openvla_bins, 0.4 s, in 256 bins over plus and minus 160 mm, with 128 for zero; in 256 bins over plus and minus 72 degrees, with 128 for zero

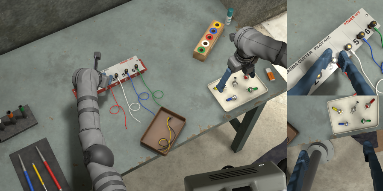R 343 -56 1614, 0 48 88, 89 -40 21, 124. L -157 -75 1825, 22 -7 97, 93 33 -19, 15. Camera 1624, 0 -48 -88

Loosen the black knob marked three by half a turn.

128 128 128 128 128 128 255 128 128 128 129 107 91 0
